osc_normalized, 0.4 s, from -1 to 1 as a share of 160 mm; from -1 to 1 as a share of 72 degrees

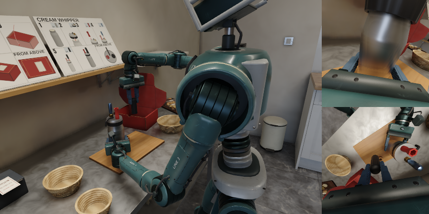R 453 -192 268, 0 0 -100, 59 81 0, 26. L 528 -123 82, 52 -85 -10, -85 -52 1, 77. Base. Camera 25 696 598, 29 -89 -35, -95 -30 -3

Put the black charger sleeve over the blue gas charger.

[0.233, 0.198, 0.439, 0.000, 0.003, 0.428, 0.70, 0.000, 0.000, 0.000, 0.000, 0.000, 0.000, -0.16, 0.000, 0.000, 0.000]
